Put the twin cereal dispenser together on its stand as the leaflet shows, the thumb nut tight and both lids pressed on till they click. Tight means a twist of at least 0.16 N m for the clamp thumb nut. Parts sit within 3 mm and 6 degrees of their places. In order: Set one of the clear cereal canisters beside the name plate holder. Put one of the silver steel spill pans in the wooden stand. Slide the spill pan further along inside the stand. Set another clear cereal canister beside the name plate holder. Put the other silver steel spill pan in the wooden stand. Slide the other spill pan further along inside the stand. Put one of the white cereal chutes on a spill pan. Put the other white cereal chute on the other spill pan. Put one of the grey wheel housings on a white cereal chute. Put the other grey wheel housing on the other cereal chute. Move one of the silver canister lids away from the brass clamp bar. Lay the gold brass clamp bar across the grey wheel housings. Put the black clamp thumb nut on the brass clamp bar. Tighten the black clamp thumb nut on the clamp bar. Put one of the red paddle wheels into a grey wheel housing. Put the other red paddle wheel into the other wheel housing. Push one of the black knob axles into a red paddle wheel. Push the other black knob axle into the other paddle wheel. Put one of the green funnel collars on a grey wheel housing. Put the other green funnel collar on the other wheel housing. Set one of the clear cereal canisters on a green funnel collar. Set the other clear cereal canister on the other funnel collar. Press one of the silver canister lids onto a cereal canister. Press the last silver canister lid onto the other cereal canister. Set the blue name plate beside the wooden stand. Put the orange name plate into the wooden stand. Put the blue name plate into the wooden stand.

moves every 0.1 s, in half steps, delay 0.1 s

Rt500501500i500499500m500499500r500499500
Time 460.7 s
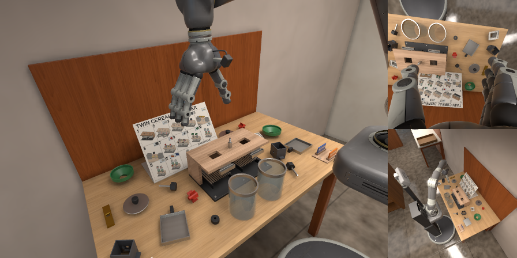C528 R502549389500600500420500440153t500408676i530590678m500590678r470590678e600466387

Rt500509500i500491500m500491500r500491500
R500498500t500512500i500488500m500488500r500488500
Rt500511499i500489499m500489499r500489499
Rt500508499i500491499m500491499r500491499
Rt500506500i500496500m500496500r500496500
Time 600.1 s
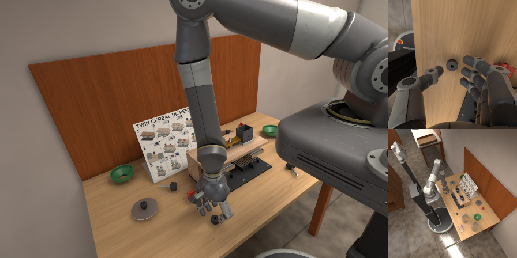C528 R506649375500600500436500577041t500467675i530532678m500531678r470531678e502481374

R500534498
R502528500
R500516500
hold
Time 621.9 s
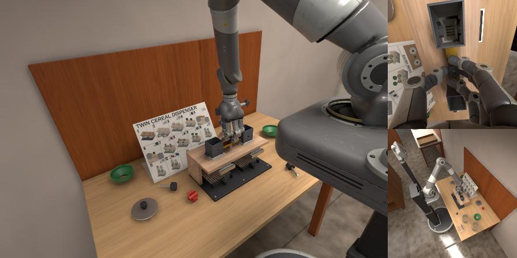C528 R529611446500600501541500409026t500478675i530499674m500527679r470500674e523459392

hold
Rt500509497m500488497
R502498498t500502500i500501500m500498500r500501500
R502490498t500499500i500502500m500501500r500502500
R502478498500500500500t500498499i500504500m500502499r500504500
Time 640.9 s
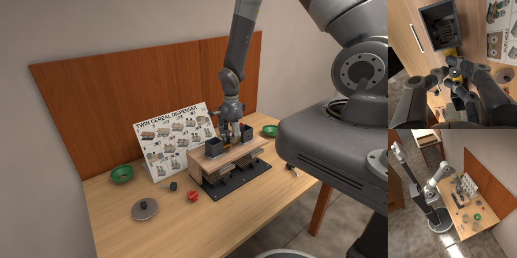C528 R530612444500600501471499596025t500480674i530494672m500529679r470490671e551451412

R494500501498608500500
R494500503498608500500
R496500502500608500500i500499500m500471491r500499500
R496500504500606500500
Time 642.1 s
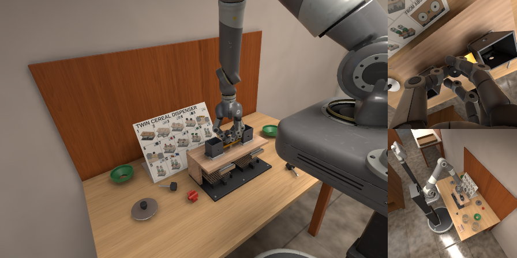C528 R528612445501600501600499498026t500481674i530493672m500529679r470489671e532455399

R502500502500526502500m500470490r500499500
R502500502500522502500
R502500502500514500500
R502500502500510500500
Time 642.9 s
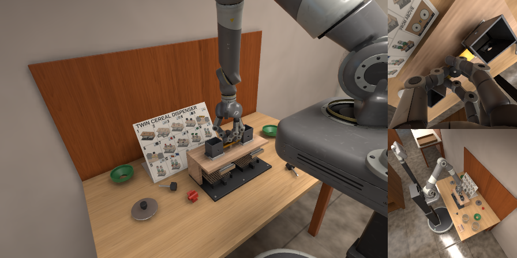C528 R528612445500600501596500471025t500481674i530493672m500529679r470488671e530456398

R500500500500524502500
R502500502498528502500
R502500502498528500500
R502500500500522500500
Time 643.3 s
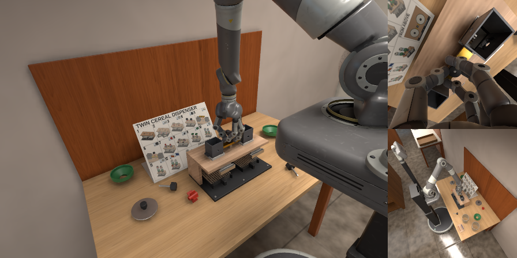C528 R528612446500600501591500458025t500481675i530493672m500529679r470488671e529456397

R502500500500516500500
R500500500500496500500
hold
Ri500499500m500468489
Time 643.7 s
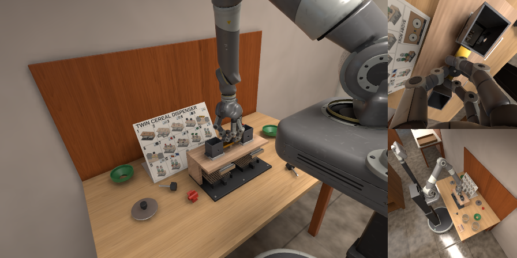C528 R528612445501600500586500450025t500481675i530493672m500529679r470488671e527457396

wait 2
R502498502t500512495m500480494
R502494502t500502499m500496499
R502488502t500499500i500502500m500501500r500501500
R500478502t500498500i500504501m500502500r500503501
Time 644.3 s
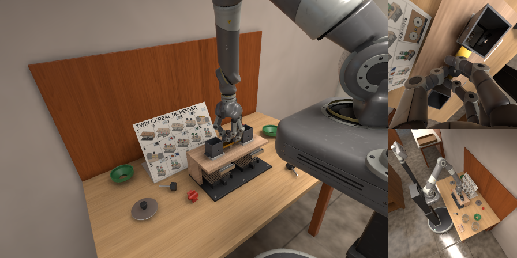C528 R528611445501600500588500453027t500480675i530492672m500530680r470488671e528457395

R500458500t500497500i500505501m500503500r500505501
R500444500t500494500i500511502m500505499r500512502
R500450498t500487500i500522503m500509499r500525504
R500464500t500490500i500529504m500505498r500530505
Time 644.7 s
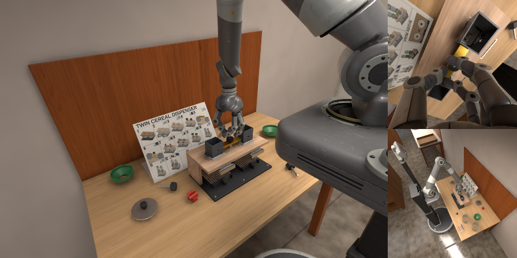C528 R528603446500600501588500452034t500477675i530498673m500533680r470494672e530451390

R500482502t500495500i500522504m500500499r500525504
R498494500i500515503m500495500r500517503
Rm500493500r500509501
R500500500m500493500r500505501
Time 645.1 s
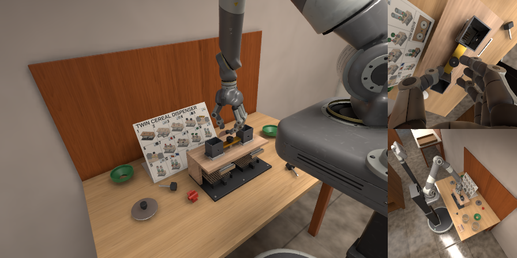C528 R528598446500600501588500452045t500468675i530525677m500536678r470524677e532449387

Rt500500501i500503500m500496500r500503501
Rt500491504i500515503m500506503r500514503
Rt500471507i500545503m500527505r500545503
Rt500453503i500576490m500542502r500576490
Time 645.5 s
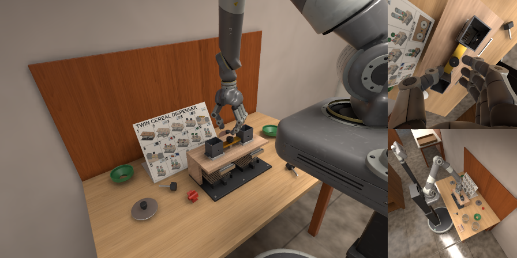C528 R528598446500600501588500452040t500468676i530530678m500531679r470529679e531449387

Rt500449497i500571482m500546498r500571482
Rt500466495i500545481m500536495r500545481
Rt500482495i500520487r500521487
Rt500490496i500513490r500512491
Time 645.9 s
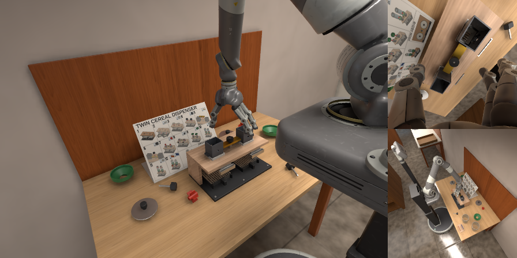C528 R528598446501600501588500452143t500416679i530612667m500583681r470611667e531449387

Rt500494498m500502499r500509493
R500498500500498500500t500501498m500496499r500506495
R500488500500488500500t500511499m500488499
R500478500500474500500
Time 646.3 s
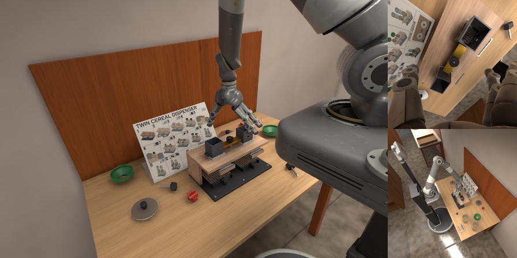C528 R528598446501600501588500453153t500409676i530625657m500589679r470623658e532449387

R495472494500458502500t500510499m500489499
R489470487500446502500t500508500m500488500
R482476481502442500500t500508500m500487500
R478482478502440500500t500507500m500487500
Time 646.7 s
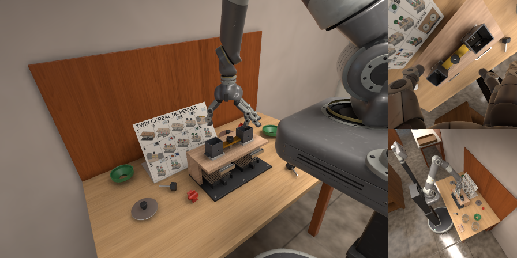C528 R527593445499600501597501476131t500421676i530625657m500575678r470625657e537444385

R474490474502440500500t500507500m500488500
R471496472502440500500t500507500m500487500
R469502471502440500500t500508499m500487500
R467506467500440500500t500509499m500488500
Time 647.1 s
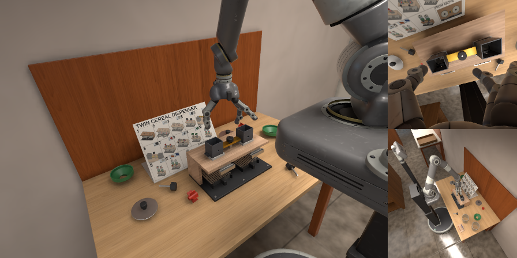C528 R521589439499600503596500528104t500430676i530625657m500557678r470625657e541440382

R465510465502440500500t500509500m500488500
R463512463502440500500t500510500m500488500
R460516461502440500500t500510500m500488500
R460518461502440500500t500510500m500488500
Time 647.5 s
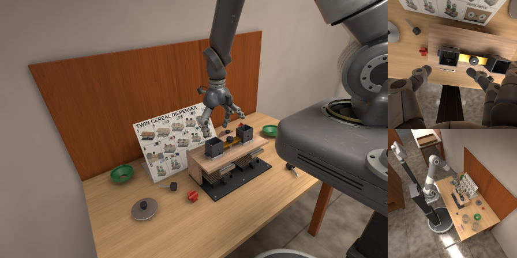C528 R514591431498600503572499569080t500440676i530625657m500543678r470625657e542440382

R460520461502440500500t500510500m500488500
R458520461502440500500t500512500m500488500
R458520459502440500500t500512500m500488500
R460518461504440500500t500512500m500490500
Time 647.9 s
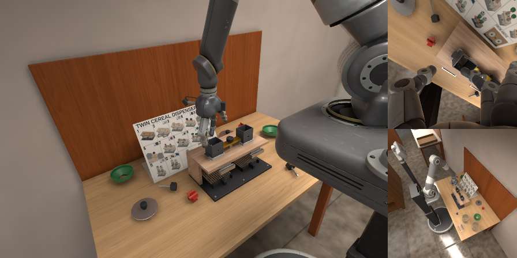C528 R504596422497600504533497595054t500452676i530625657m500528678r470625657e539441382

R460518461504440498500t500512500m500495500
R460520459504440498500t500512500m500497500
R460522459502440498500t500512500
R458524461502440500500t500512500
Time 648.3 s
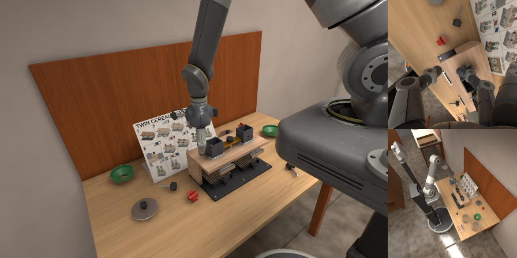C528 R495600414497600506486494599031t500465676i530625657m500519678r470625657e534444381

R460540461504442500500t500505500m500499500
R463558463504444498500t500506498i500498501m500488496r500497502
R471586472502460498500t500503500i500500499m500499500r500501500
R485610485502478500500t500504500i500501499m500502501
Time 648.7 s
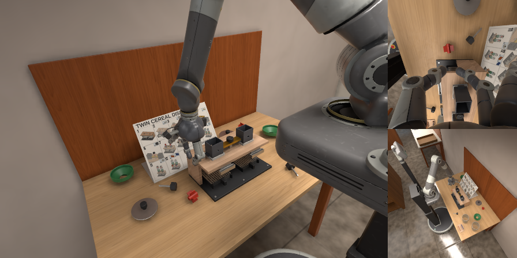C528 R486609405496600506443492582018t500475676i530624658m500516677r470624657e526451381

R496618496t500503501r500502499
R502610500t500506498i500498502m500491496r500497502
R502586500t500502500i500500501m500501500r500499501
R502556502
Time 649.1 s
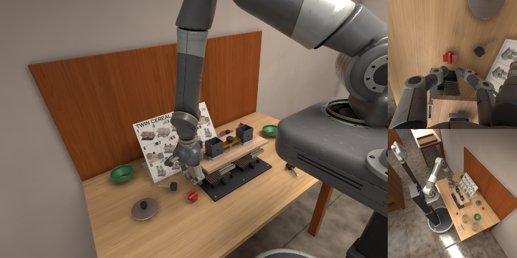C528 R484634403496600506435493575013t500479675i530625657m500515677r470625657e511470385

R502526502t500499501
R502508502500500502500
hold
hold
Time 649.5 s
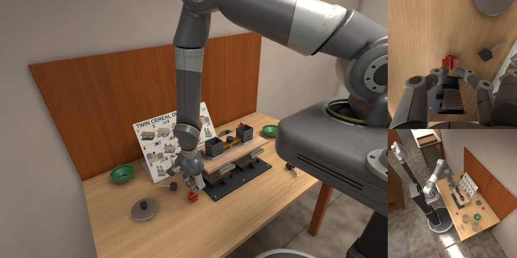C528 R484642403495600507435492576015t500480676i530624658m500517678r470625657e508477386

R500498500
hold
R500502500
R500514498
R502524496
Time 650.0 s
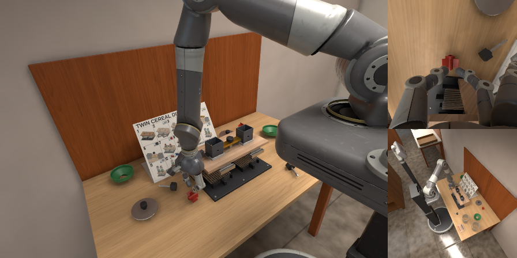C528 R484642403495600507435492576015t500480676i530624658m500518678r470625657e508477387

R502526496
R502524498
R500514500
R500504500
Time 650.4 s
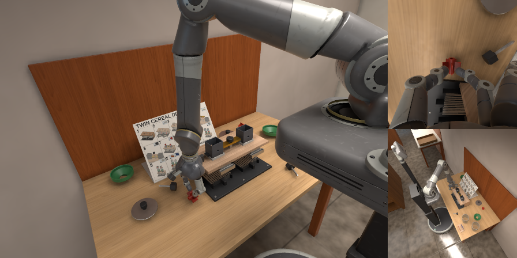C528 R485647402495600507435492576015t500480676i530624658m500518678r470625657e506482387

R500500500500500502500
hold
hold
Rt500504500m500496500
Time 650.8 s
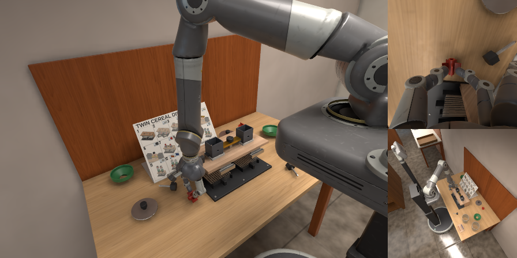C528 R485648402495600507435491576015t500480676i530624658m500518678r470625657e505482387

Rt500505500
Rt500505500m500495500
Rt500505500m500495500
Rt500505500m500495500
